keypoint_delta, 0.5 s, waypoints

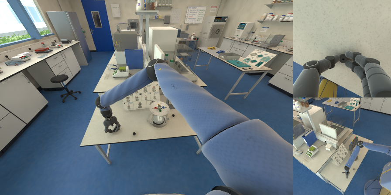R -303 814 493, 0 100 0, 81 0 59, 15, tips 0 -19 176, 15 18 178, -15 19 178. Base. Camera 1638, 0 65 76, 100 0 0

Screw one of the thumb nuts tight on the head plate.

R500484500513500509488500492t500519491i500485494m500485494 B500500500
